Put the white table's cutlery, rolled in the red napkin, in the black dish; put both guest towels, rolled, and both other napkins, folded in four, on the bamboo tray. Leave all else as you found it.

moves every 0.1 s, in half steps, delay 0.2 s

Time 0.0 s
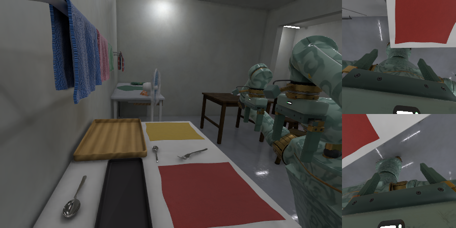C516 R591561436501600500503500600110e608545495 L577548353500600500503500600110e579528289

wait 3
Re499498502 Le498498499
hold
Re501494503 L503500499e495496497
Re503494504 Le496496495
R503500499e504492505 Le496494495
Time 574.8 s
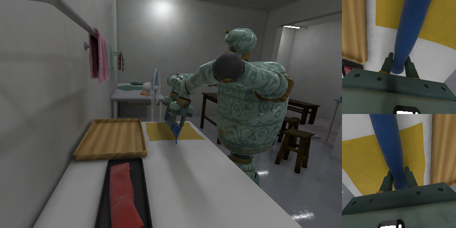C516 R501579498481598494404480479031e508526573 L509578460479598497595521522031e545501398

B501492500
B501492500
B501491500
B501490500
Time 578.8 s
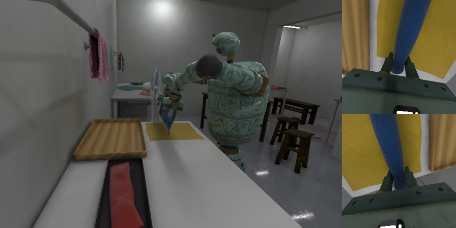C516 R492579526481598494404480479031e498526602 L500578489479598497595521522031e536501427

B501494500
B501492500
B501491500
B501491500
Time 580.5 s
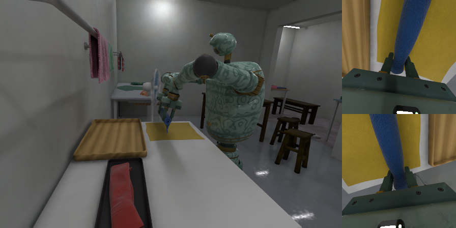C516 R489579533480598494404480478031e496526609 L497578496479598497595521522031e533501434

R449490488498500512500 L449490488498500512500
R445490488498500512500 L446490486498500512500
R444490490498500512500 L448490487498500512500
R443490487497500514500 L448492487498500512500
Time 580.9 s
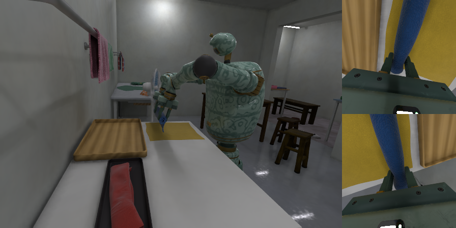C516 R480577531473596493406473479031e496527607 L488577494472596495593528521031e533502434

R445490488495500513500 L445492488498500512500
R445492488495498513500 L445492488497500514500
R445496488497498514500 L445494488497500514500
R445496488497500514500 L445498488498500512500
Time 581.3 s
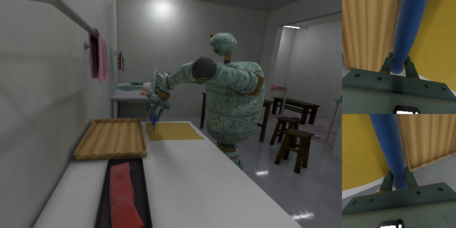C516 R467575528465593490409463480031e496529605 L476575491464593494591537521031e532504435

R445498488498500512500 L446500486498500512500
R445500488498500512500 L444498485498500512500
R445498488497500514500 L445498488496500511500
R445498488497500514500 L447500489495500513500
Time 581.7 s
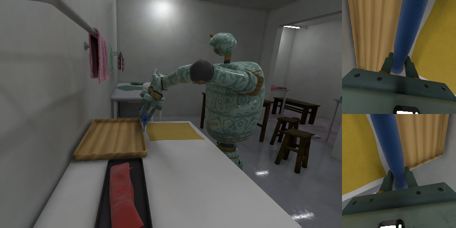C516 R455575525456589488413455480031e496531602 L463575488455589492587545520031e530508437

R448502490496500511500 L449502488498500512500
R453504490497500510500 L454504489499500511500
R459506491498500508500 L459506491500502509500
R467510493499500506500 L467510493498502508500
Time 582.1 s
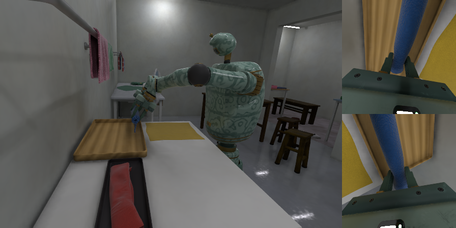C516 R443576523449585486417447481031e495533598 L451575485448585490583553519031e528511440

R473512495499500506500 L473512495
R482514495 L481516497498500504500
R490516497 L489516499
R498518499499500502500 L498516499501500503500
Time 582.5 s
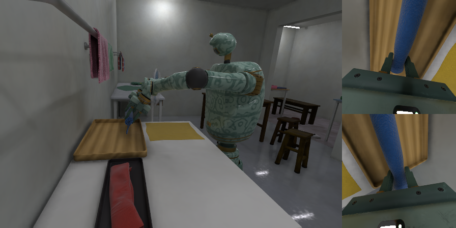C516 R436578521445582486420443482031e496535595 L444578484445583489581556518031e527515443

R504518500 L506518501
R508518502500500500500 L509518500501500498500
R510518503502500496500 L511518501500500496500e498502504
R512520502502500492500 L512518502502500492500
